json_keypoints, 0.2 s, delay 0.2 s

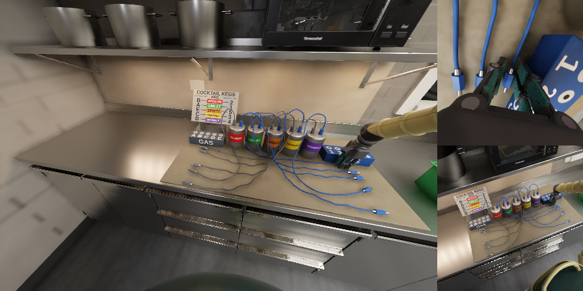R 814 -600 34, 15 2 -99, 99 0 15, 26. Base. Camera 137 10 603, 80 10 -60, 13 -99 0
{"arm": {"points": [796.7, -601.6, 152.4, 791.8, -599.8, 30.4, 837.2, -599.8, 37.2]}, "base": [0.0, 0.0, 0.000]}

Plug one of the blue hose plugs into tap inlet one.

{"arm": {"points": [797.6, -600.8, 152.6, 805.4, -599.0, 32.4, 825.2, -599.0, 35.4]}}
